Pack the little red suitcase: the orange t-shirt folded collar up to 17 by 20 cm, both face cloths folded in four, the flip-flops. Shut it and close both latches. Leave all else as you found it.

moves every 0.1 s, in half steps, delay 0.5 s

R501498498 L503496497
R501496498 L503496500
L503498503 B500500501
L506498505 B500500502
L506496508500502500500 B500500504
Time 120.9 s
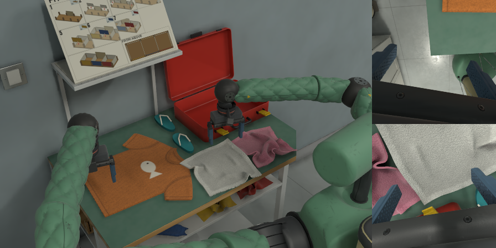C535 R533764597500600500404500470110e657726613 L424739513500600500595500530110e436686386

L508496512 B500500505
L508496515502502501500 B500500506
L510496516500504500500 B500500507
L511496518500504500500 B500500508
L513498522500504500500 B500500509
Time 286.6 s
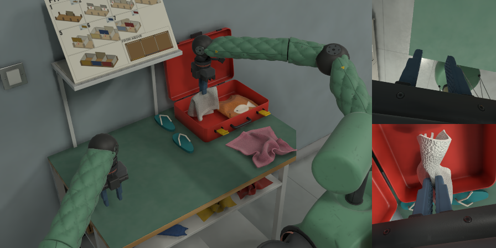C535 R514753666500600500556500417006e633692618 L436758513501600500583500555036e421723389

hold
hold
hold
hold
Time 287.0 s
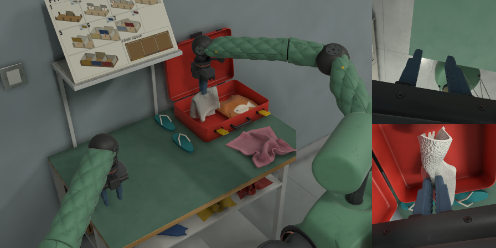C535 R514753666500600500556500417006e632692618 L436758513501600500583500555036e421723389

hold
hold
hold
hold
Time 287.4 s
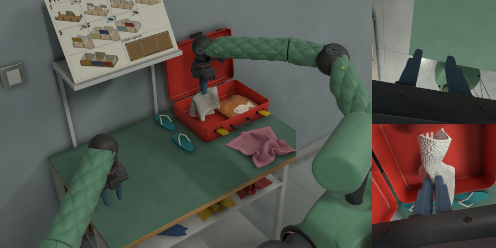C535 R514753666500600500556500417006e632692618 L436758513501600500583500555036e421723389

hold
hold
R503496500498496499500
R503496500498480499500e477510499
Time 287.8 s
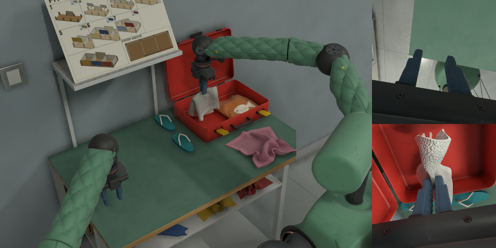C535 R514753666500600500556500417006e633692618 L436758513501600500583500555036e421723389

R504498498499460502500
R504498498499430502500
R504498498500406500500
R501496498500392500500
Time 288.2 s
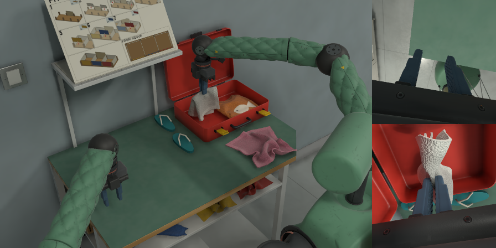C535 R514753666500600500556500417006e633692618 L436758513501600500583500555036e421723389

R503498500500392500500e483524504
R503498500500390500500
R503496500500388500500
R503496500499386502500
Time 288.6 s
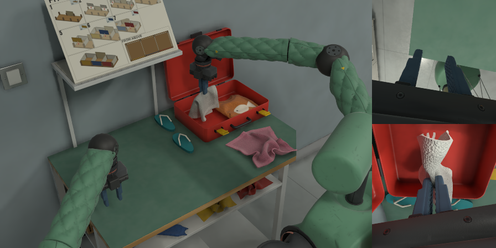C535 R514753666500600499582499443006e633693618 L436758513501600500583500555036e421723389

R503498500499388502500
R504498498502388501500e486520504
R504498498502386501500
R504496498500388500500
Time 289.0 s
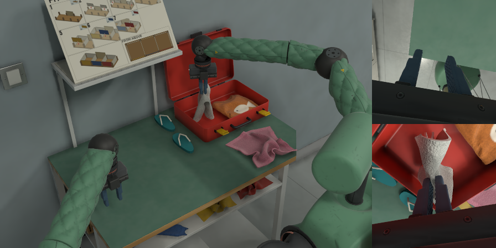C535 R514753666501600500598499518006e633697620 L436758513501600500583500555036e421723389

R503498500500388500500
R503496500500392500500
R503496500500394500500e483518501
R501498498500414500500
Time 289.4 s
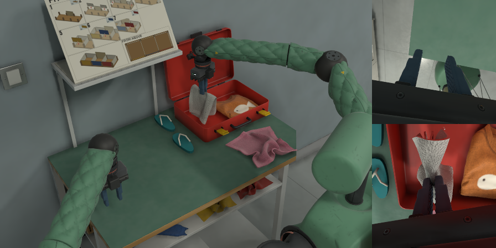C535 R514753666500600500547499588006e634701621 L436758513501600500583500555036e421723389

R501498498500438500500
R501498498500464500500
hold
R504496498
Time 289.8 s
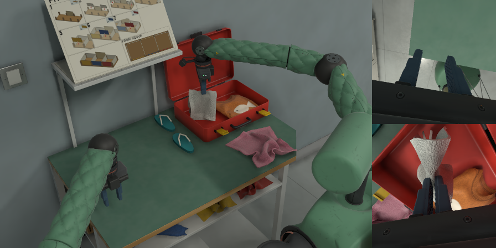C535 R514753666501600500470500596006e634704622 L436758513501600500583500555036e421723389

hold
hold
hold
hold
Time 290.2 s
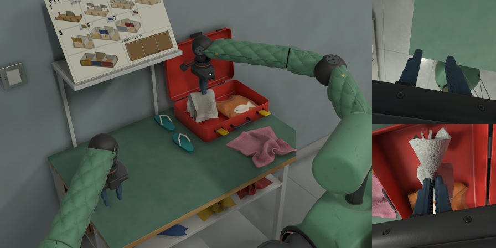C535 R514753666501600501444500583006e633705622 L436758513501600500583500555036e421724389

hold
hold
R503496500
hold
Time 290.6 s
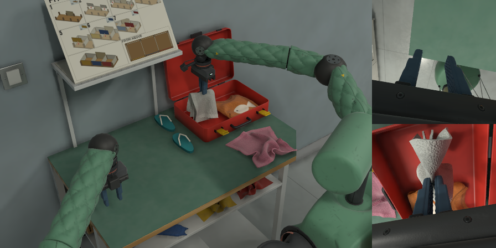C535 R514753666501600501444500583006e634705622 L436758513501600500583500555036e421724389

hold
hold
hold
hold
